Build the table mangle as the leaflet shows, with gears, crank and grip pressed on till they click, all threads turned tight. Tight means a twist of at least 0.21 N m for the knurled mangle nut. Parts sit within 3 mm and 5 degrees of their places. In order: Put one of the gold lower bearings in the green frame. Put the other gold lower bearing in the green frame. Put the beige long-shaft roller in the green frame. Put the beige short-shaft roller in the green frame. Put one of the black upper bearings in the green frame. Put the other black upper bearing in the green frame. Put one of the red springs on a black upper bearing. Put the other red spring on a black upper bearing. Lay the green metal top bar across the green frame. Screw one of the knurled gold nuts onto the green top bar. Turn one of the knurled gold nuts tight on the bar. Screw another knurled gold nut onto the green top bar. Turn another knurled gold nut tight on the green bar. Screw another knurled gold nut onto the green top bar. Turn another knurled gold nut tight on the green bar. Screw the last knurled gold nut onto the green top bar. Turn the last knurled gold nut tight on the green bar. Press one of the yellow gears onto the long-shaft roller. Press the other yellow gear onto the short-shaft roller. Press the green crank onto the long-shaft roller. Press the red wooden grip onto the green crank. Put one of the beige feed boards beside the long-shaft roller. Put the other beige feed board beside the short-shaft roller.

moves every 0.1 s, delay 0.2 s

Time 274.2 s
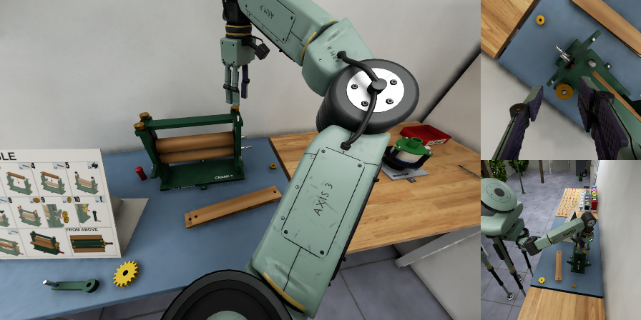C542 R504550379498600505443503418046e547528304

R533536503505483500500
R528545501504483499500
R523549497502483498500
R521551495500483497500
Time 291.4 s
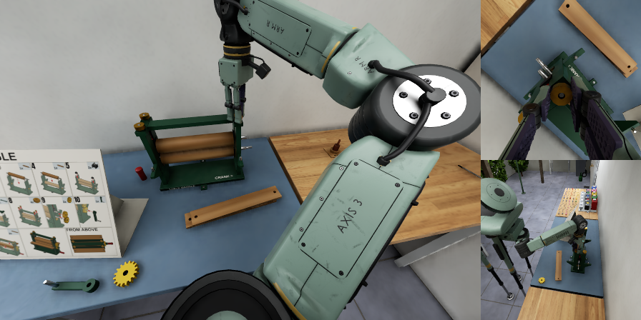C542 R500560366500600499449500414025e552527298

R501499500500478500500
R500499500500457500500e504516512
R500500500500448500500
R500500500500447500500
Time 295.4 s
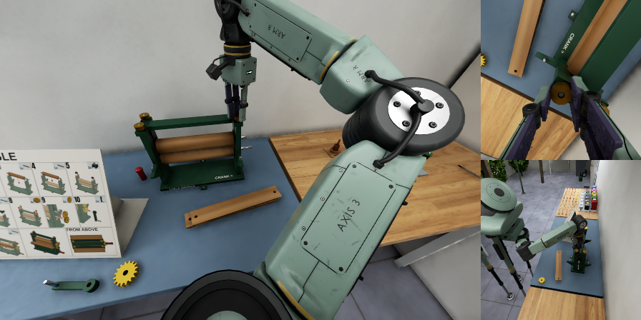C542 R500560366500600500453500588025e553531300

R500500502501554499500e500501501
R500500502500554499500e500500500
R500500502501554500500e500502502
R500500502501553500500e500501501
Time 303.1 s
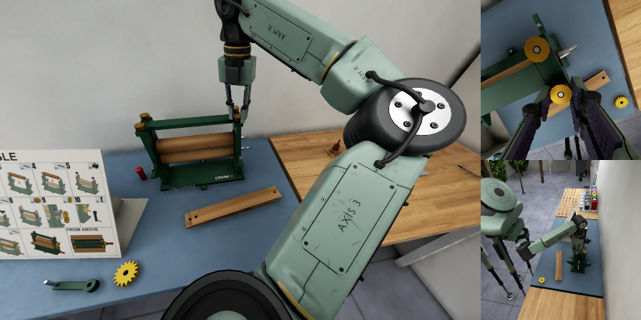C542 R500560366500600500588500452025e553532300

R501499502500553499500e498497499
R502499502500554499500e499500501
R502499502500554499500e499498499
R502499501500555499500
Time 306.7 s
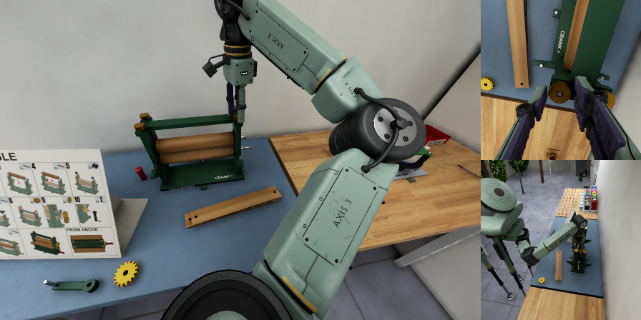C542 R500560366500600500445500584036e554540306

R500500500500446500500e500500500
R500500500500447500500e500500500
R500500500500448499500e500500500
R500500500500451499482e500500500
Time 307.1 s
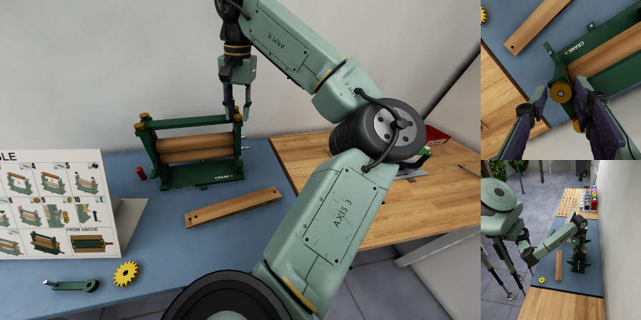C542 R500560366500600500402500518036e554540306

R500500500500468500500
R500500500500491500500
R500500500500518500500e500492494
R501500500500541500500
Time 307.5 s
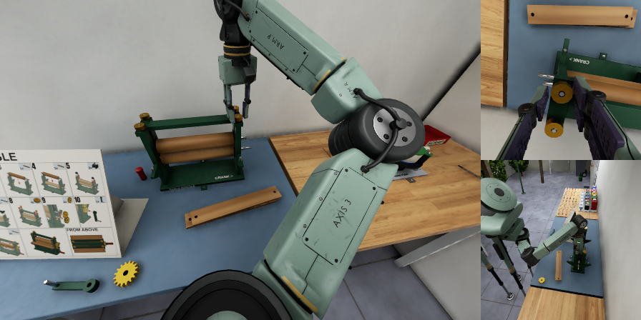C542 R500560366500600500408500462027e554540307

R501500500500551500500
R501500500500552500500
R501500500500553500490
R500500500500551500500e497488493
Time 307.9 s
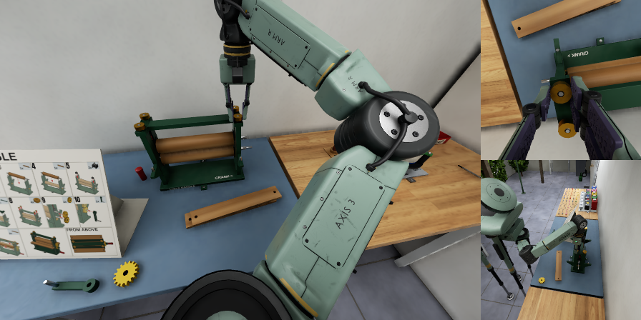C542 R500560366500600500402500520025e553534302

R500500500500552500500e498493496
R500500500500551500500e500501501
R500500500500550500500
R500500501500550500500e499500501
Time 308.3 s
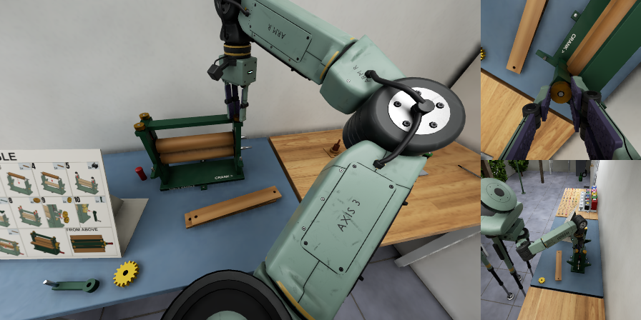C542 R500560366500600500445500584025e553531300

R500500501500552500500e500501502
R500500501500551500500e500501502
R499500501500551500500e499498500
R499500502500551500500e499500500
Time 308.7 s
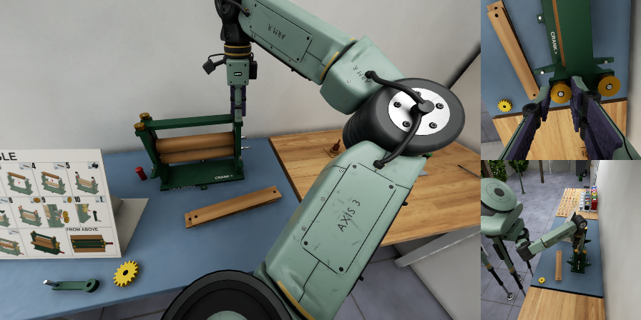C542 R500560366500600500520500598025e553531300

R500499502500552500500e499502502
R500499502500551500500e499500501
R500499502501551500500e499499500
R500499502501552500500e499498499
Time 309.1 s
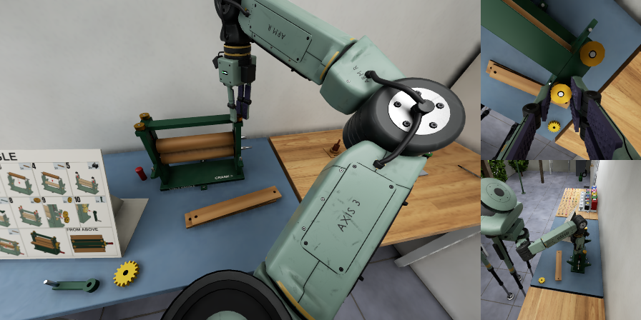C542 R500560366500600499582501557025e553531300

R500499503501551499500e500502502
R501499503501552499500
R501499503501551499500e499499500
R501499503501551499500e500502501
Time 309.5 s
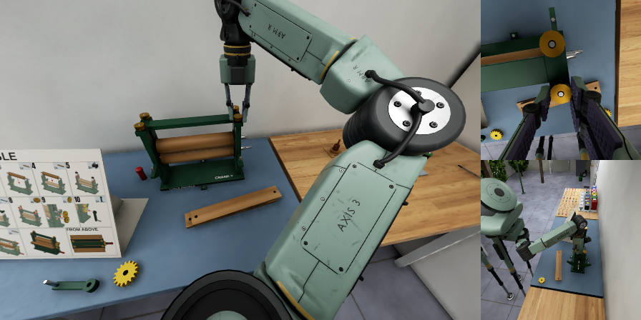C542 R500560366500600499598500481025e553531300

R501499503501552499500e500501501
R502499502501552499500e499497499
R502499502501552499500e499498499
R502499502501553499500e499497498
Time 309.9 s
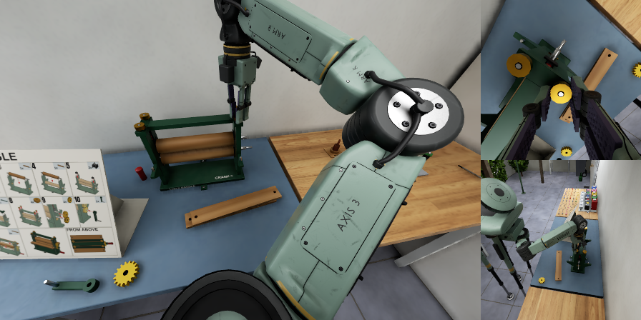C542 R500560366499600499558500418025e553531301

R502499501500553499500e499498499
R501499501500548500500
R501500501500531500500
hold
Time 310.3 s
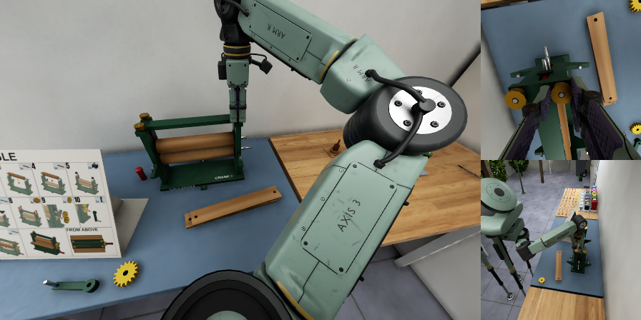C542 R500560366500600500484500401026e553530299

hold
hold
R499500502500515500500e498497499
R499500502500528500500
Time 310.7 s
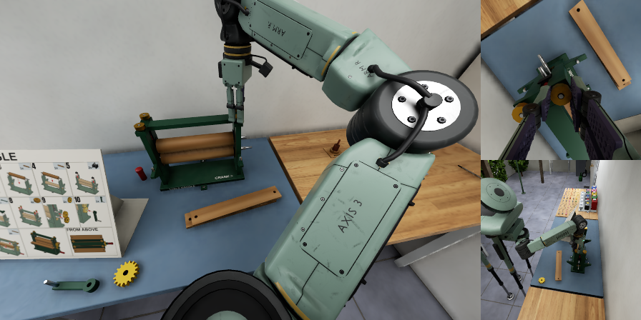C542 R500560366500600500467500406025e552529299

R499500502501521500500e499496498
hold
hold
hold
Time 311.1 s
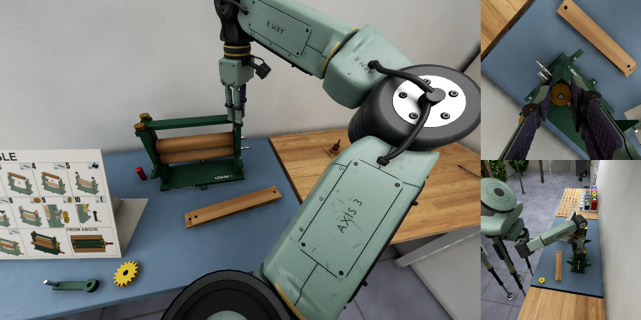C542 R500560366500600499445500417026e552528298

R500500502501503500510
R500500502501501500500
R500500502500482500500
R499500501500461500500
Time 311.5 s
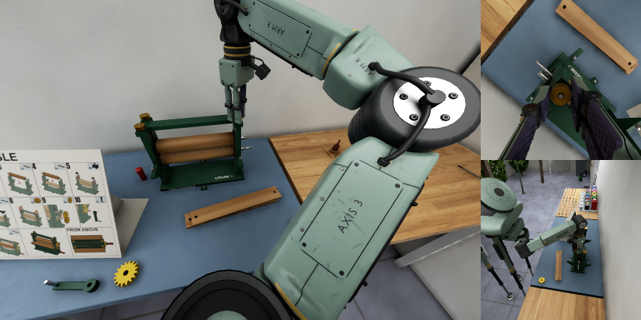C542 R500560366500600500444500417031e552528298

R499500500500452500500
R500500500500451500500
R500500500500450500500e503519512
R500500500500450500500
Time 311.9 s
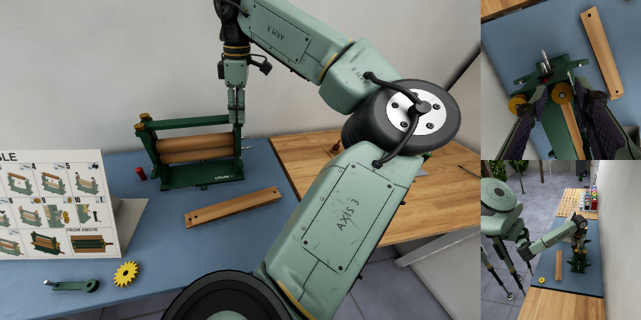C542 R500560366500600500506500400036e553533302

R500500500499450500500
R500500500500451500500e500509506
R500500500500451500500e500504502
R501500500500450500500e500500500
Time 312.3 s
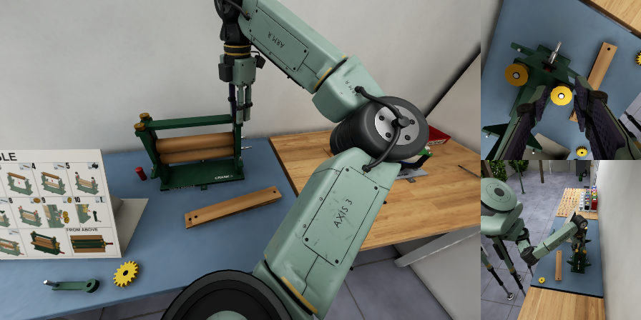C542 R500560366500600500574500432036e554540306

R500500500500450500500e500499500
R500500500500454500483e500500500
R500500500500469500500
R500500500500492500500
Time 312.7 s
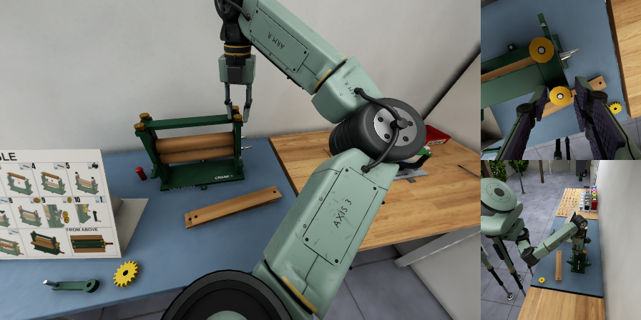C542 R500560366500600500600500500035e554540306

R500500500500520500500
R501500500500543500500
R501500500500553499500
R501500501500554499500
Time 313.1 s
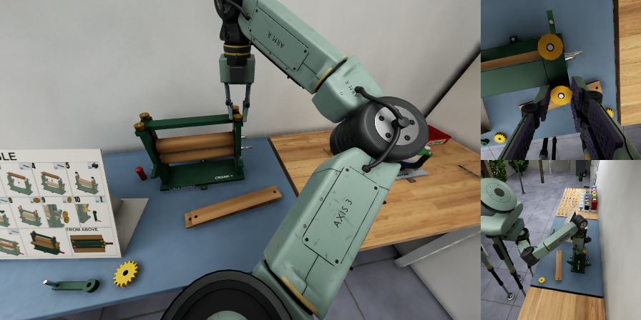C542 R500560366500600500597500477026e554538305

R501500500500555500490
R500500500500554500500e499491494
R500499500500556499500e498494496
R501499500500554500500e500499499
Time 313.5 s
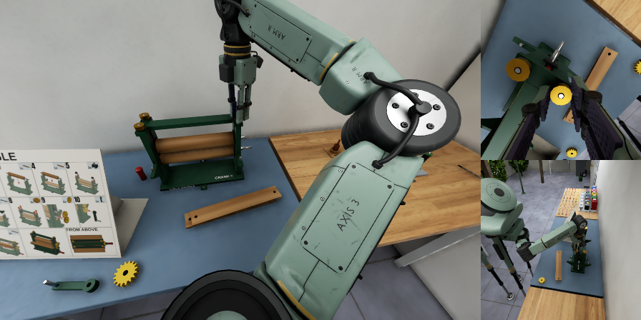C542 R500560366500600500551500414026e553531301

R500499500500554500500
R499500501500553500490e497489493
R501500501500534499490
R500500501500512500490
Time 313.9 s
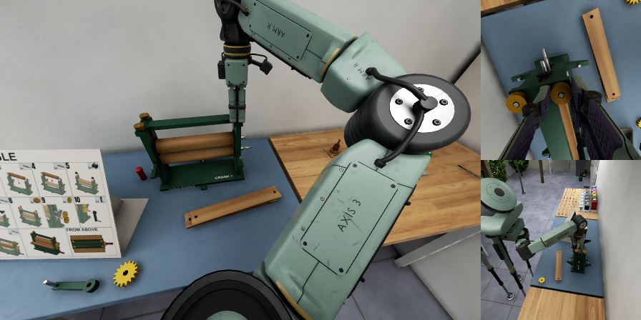C542 R500560366500600499475500403026e552529299

R500500501
hold
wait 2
R500500501501515500500e499497498
R500500501501527500500e499497498
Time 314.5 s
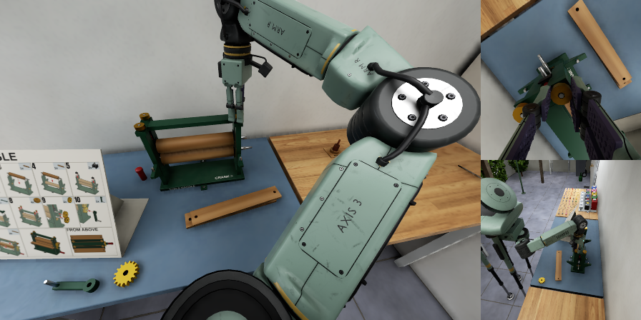C542 R500560366500600499465499406025e552528298

R500500502501520500500
R500500502
R500500502
R500500502500502500500
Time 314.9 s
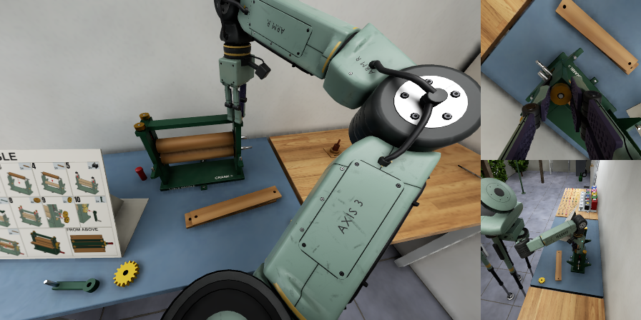C542 R500560366500600500443500418026e552527298

hold
R500500502500502500516
hold
hold
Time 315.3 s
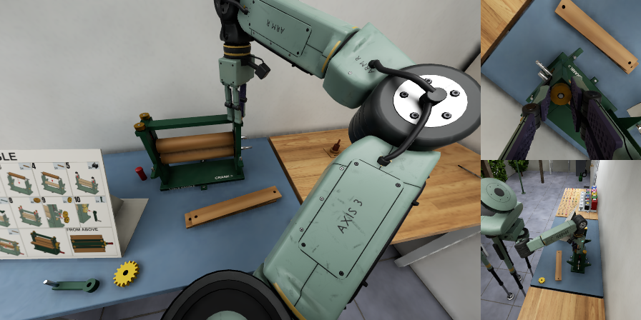C542 R500560366500600499443500418026e552527298

hold
hold
hold
hold
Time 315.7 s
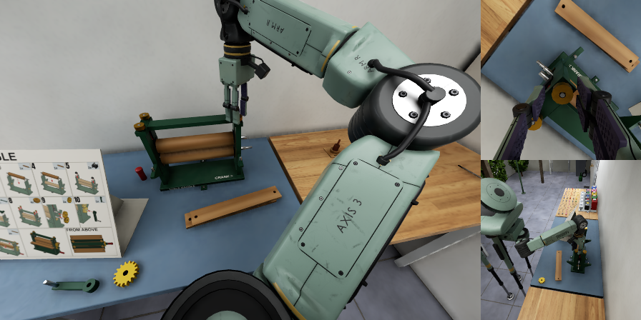C542 R500560366500600499441500419042e551527298

hold
R500497500
R500494500e500502502
R500489500e498502504
R500486499500499500500e497501503
R503487496500497500500e500499499
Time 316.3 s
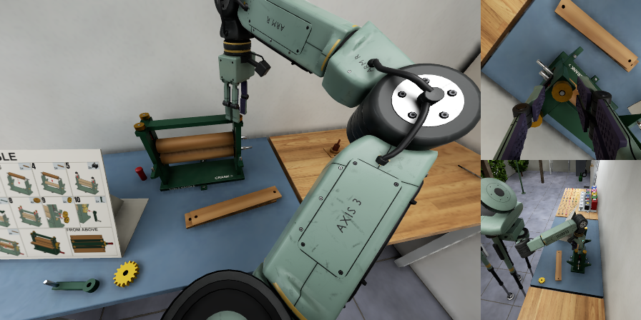C542 R500557366500600499441500419042e551527299

R507492492500495500530e506500495
R513505485500491500500e517507489
R518517478500487500500
R523526474500484500500
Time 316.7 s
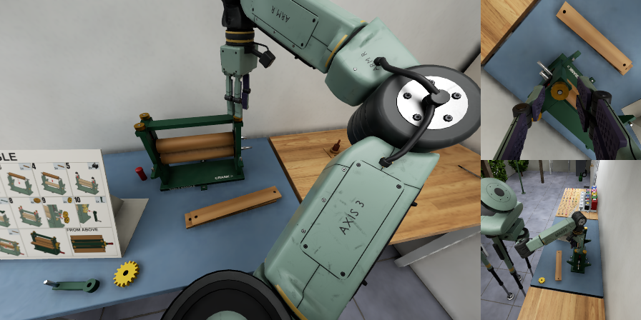C542 R503555362500600500449500414046e554528296

R526531470500481500500
R526532469499481500500
R526531470499481500500
R526533469499481500500e527520465
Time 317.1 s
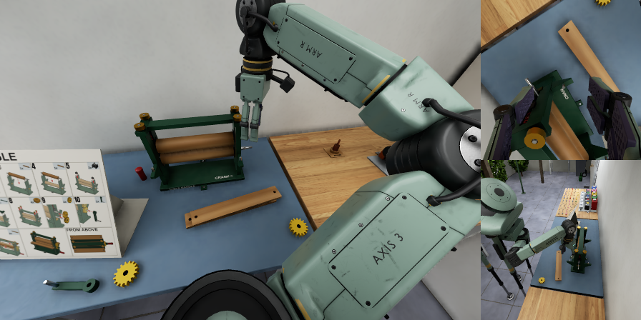C542 R514567350500600501473501404072e569538285

R526533469499481500500e524519462
R525531470500481500500e520518460
R526532469500481500500e518518457
R526531469499482500500e513514456
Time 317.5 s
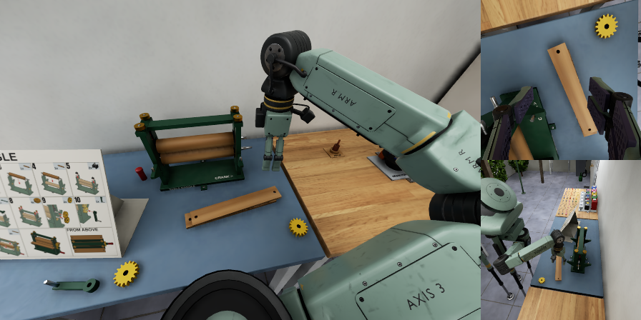C542 R525582336500600501503501400072e580547268

R526532470499481500500e510511453
R526532470499481500500e506509451
R525531470499481500500e505515454
R523529472500483500500e503520458
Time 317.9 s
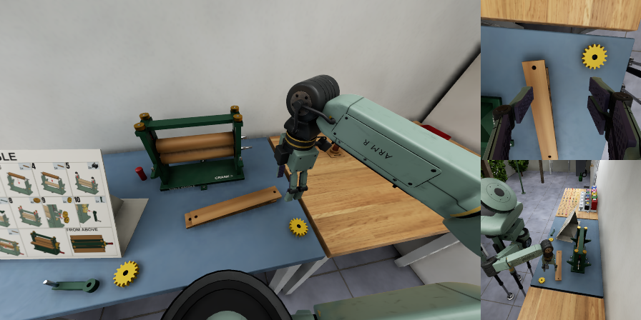C542 R537597322500600501531501405072e584553247

R520526475500485500500e498510461
R514518483500489499500e497504472
R509510490500493499500e498505485
R504504496
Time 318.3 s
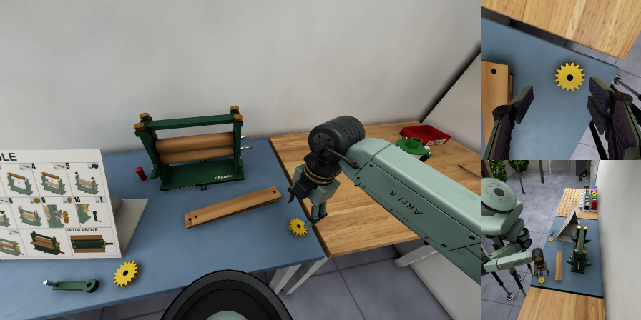C542 R545608312500600501552501415072e584559230

R501501499
hold
R500500500
R500501500
R500508499499499500500
R500516499499498500500
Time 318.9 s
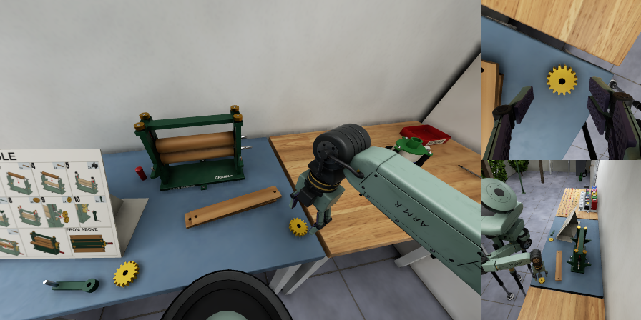C542 R546608310500600501554501416072e584560229

R500526499
R499532498
R499527499
R500516499500500500460
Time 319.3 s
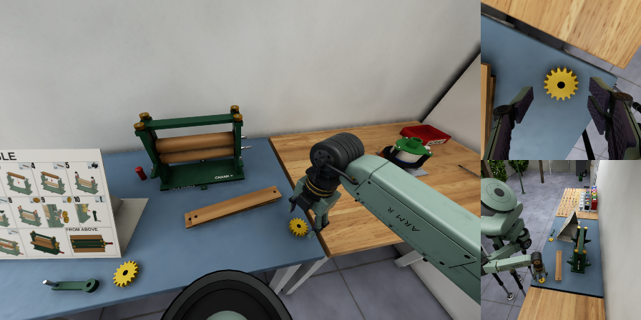C542 R546617310500600500556500417072e585565229

R500507500500501500460
R500501500500502500460
R500500500500502500460
R500500500500501500460
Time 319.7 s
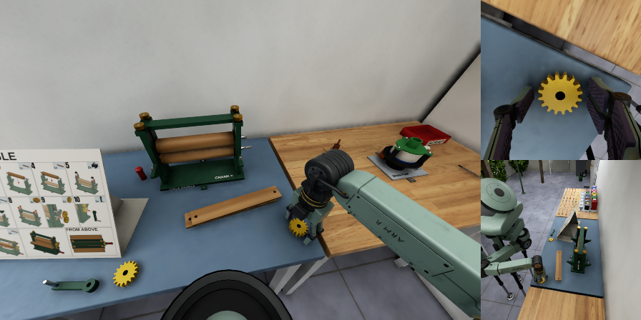C542 R546624310500600500555500416064e585566229

R500500500500500500460
R500500500500500500490
R500500500500500500490
R500500500500500500490
